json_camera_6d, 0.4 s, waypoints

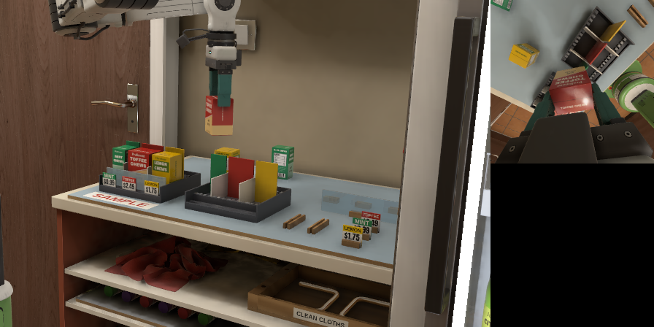R -60 -150 1526, -3 97 22, 30 22 -93, 63. Base. Camera 436, 4 -97 -22
{"arm": {"position": [-0.060, -0.150, 1.526], "rotation": [0.953, -0.036, 0.299, 0.300, 0.222, -0.928], "gripper": 0.063}, "base": [0.000, 0.000, 0.000]}

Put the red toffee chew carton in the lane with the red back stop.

{"arm": {"position": [-0.036, -0.134, 1.469], "rotation": [0.717, -0.129, 0.685, 0.697, 0.177, -0.695], "gripper": 0.061}, "base": [0.000, 0.000, 0.000]}
